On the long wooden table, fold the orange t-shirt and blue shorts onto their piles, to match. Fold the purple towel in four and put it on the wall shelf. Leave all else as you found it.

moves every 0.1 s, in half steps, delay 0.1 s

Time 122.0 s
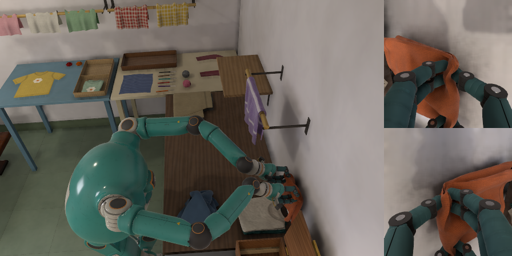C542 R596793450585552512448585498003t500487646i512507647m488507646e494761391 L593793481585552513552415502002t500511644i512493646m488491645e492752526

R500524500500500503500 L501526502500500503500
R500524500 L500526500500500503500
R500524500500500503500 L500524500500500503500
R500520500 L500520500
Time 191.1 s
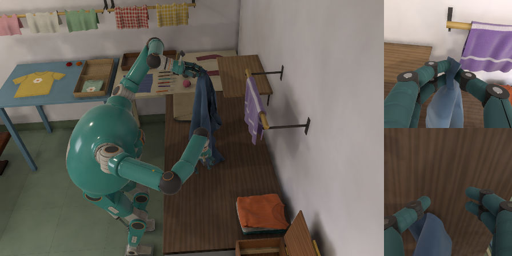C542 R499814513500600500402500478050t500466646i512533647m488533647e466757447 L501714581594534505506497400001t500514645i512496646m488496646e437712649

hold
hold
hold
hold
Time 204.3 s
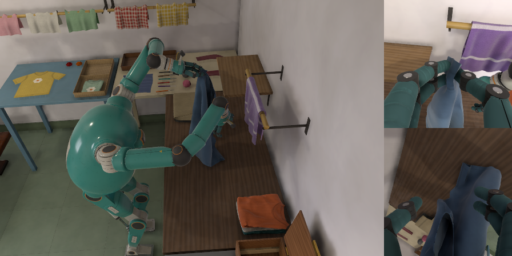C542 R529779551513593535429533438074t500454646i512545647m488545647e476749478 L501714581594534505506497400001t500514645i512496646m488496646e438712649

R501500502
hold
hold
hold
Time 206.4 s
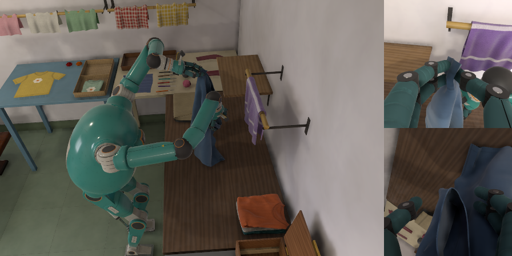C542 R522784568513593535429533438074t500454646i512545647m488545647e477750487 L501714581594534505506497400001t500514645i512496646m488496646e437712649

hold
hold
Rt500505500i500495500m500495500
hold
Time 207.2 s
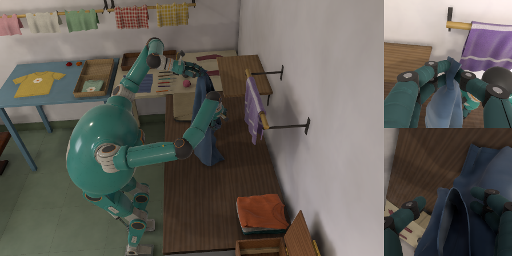C542 R522784568513593535429533438060t500461646i512538647m488538647e477750487 L501714581594534505506497400001t500514645i512496646m488496646e437712649

Rt500505500i500495500m500495500
Rt500505500i500495500m500495500
Rt500505500i500495500m500495500
Rt500505500i500495500m500495500
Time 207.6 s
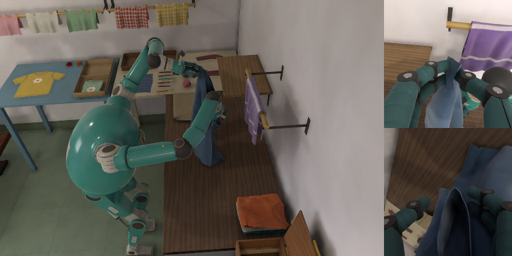C542 R522784568513593535429533438048t500467646i512532647m488532647e477750487 L501714581594534505506497400001t500514645i512496646m488496646e437712649

Rt500505500i500495500m500495500
Rt500505500i500494500m500495500
Rt500506500i500494500m500495500
Rt500506500i500494500m500495500
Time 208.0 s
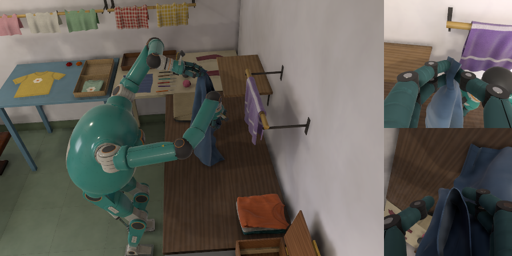C542 R522784568513593535429533438036t500473646i512526647m488527647e477750487 L501714581594534505506497400001t500514645i512496646m488496646e437712649

Rt500506500i500494500m500495500
Rt500506500i500494500m500495500
Rt500506500i500494500m500495500
Rt500506500i500494500m500495500
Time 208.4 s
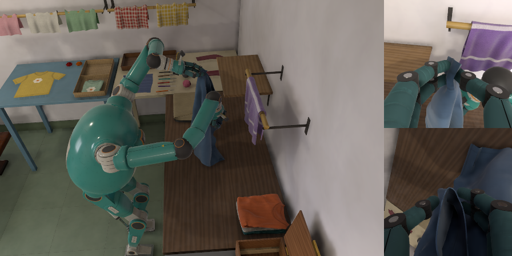C542 R522784568513593535429533438022t500481646i512519647m488521647e477750487 L501714581594534505506497400001t500514645i512496646m488496646e437712649

Rt500505500i500494500m500495500
Rt500505500i500494500m500495500
Rt500505500i500494500m500495500
Rt500505500i500494500m500495500
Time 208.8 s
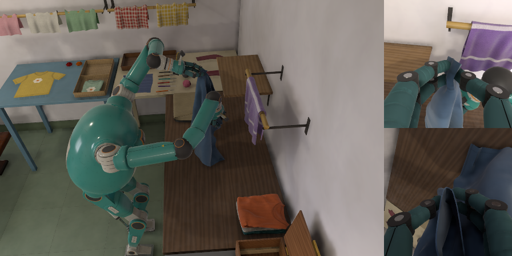C542 R522784568513593535429533438009t500487646i512512647m488515647e477750487 L501714581594534505506497400001t500514645i512496646m488496646e437712649

Rt500506500i500494500m500494500
Rt500506500i500493500m500494500
Rt500506500i500493499m500494500
Rt500506500i500492499m500494500
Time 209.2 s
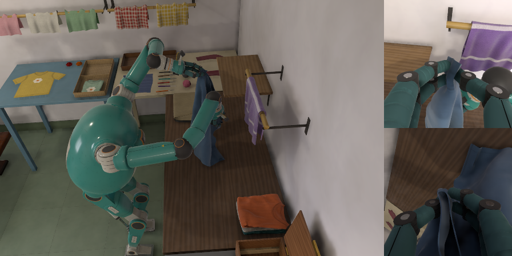C542 R522784568513593535429533438000t500492646i512507648m488510647e477750487 L501714581594534505506497400001t500514645i512496646m488496646e437712649

Rt500504499m500493499
Rt500502498m500492498
Rt500506497i500494497m500495498
Rt500515493i500488494m500490495
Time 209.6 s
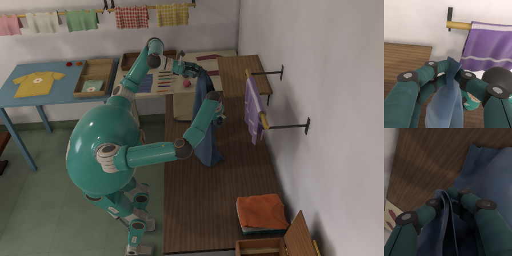C542 R522784568513593535429533438000t500491647i512505649m488507648e477750487 L501714581594534505506497400001t500514645i512496646m488496646e437712649

Rt500523489i500483491m500485492
Rt500526485i500479489m500481490
Rt500525486
Rm500482491
hold
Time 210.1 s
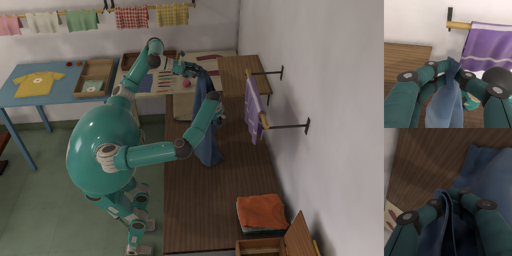C542 R522784568513593535429533438000t500494646i512505648m488506647e477750487 L501714581594534505506497400001t500514645i512496646m488496646e437712649

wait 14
R499496498499502498500
R498492494500504497500 L500500503
R498484484499506496500 L498500504
R496478475499510496500 L498498507
R492470471498514494500 L496498508498500501500
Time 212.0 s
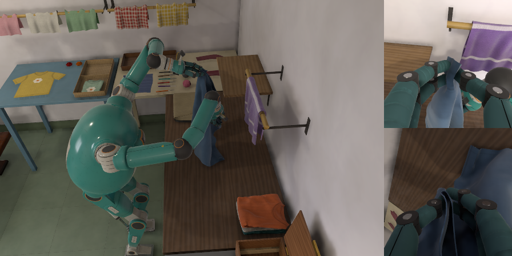C542 R522783567516593534428535440000t500494646i512505648m488506647e477749485 L501714582594534505506497400001t500514645i512496646m488496646e437712650

R492464463498516494500e489470463 L496498511
R490458457497518492500 L495500514501500502500
R488454456497520492500 L495500514501500502500
R487452454495522491500 L495500514500500503500
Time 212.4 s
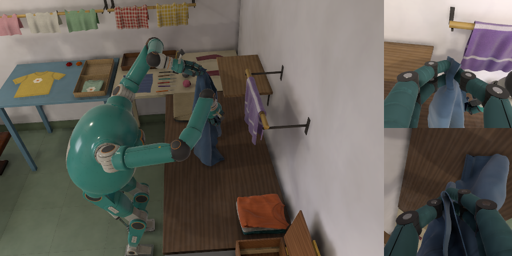C542 R520775559525592530423537448000t500494646i512505648m488506647e475743478 L500714584594535505506497400001t500514645i512496646m488496646e436713652

R487452457497522490500 L495498514
R485452461498522491500 L495498514
R485450461498522491500 L493498513
R483450462495522491500 L493500513500500503500
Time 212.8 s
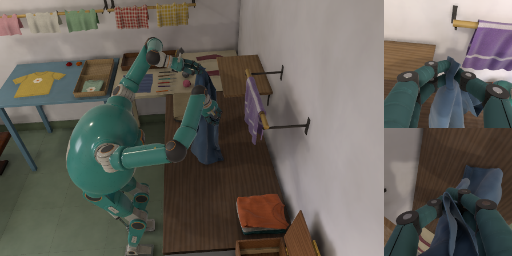C542 R517763548537590522418543462000t500494646i512505648m488506647e470735470 L499714587593536505506497400001t500514645i512496646m488496646e434714655

R483448465495522491500 L494500512
R481448469499518488500 L495498514
R481450469502514486500e476466476 L494498512501500502500
R481448469502512483500e475470471 L493500511
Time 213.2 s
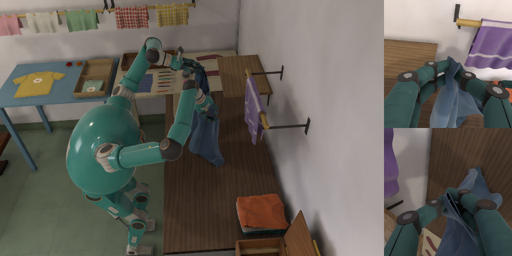C542 R513752541547587515417549474000t500494646i512504648m488506647e466728466 L498714590593537505506497400001t500514645i512496646m488496646e432715657

R479446470502512480500e475474471 L495500509501500502500
R477448470504512479500 L496502511501500504500
R476446473504510482500 L494502512
R475444474504510482500 L493502511501502502500
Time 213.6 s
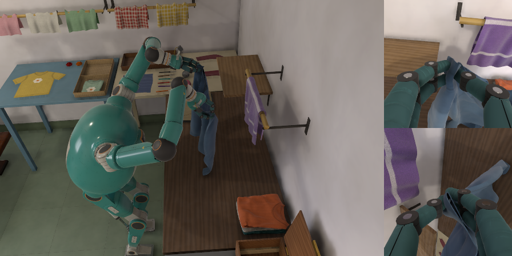C542 R510742535559580512422560481000t500494646i512504648m488506647e462724461 L497714592592539505506498400001t500514645i512496646m488496646e431715658

R473446475504512479500 L493504511
R472446477504512479500 L494504512501500502500
R472444477504510482500 L493504511502500503500
R474446480502510483500 L493504508
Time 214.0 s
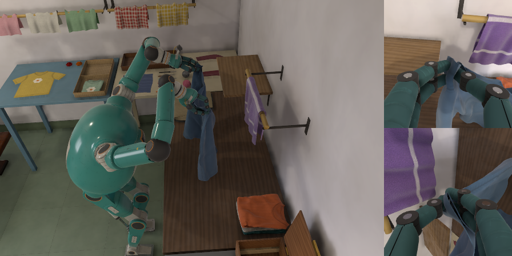C542 R503729529572569509432573490000t500494646i512504648m488506647e456718456 L495715595591540505506499400001t500514645i512496646m488496646e429717661

R475452484502510483500 L495502509501500502500
R479460489503508485500 L496502508
R483468491501506489500 L497502505500500503500
R489478493502504493500 L497502502
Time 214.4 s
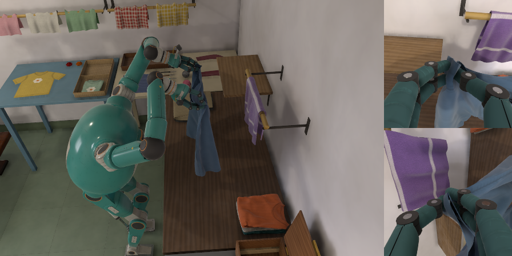C542 R499720526580560505440580495000t500494646i512504648m488506647e453715455 L494716597591541505505500400001t500514645i512496646m488496646e428717662

R493486495502502496500
L498500501
hold
hold
